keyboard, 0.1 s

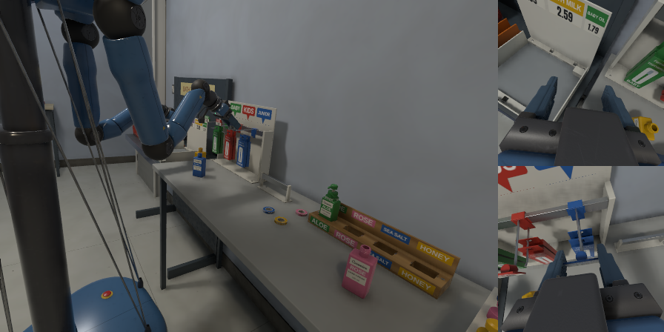R -55 151 1147, 63 64 45, 58 0 -81, 51. L -369 221 1396, 43 57 70, 85 0 -53, 74. Base. Camera 421, 3 28 96, 100 -10 0

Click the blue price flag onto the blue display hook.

R> f2 x10
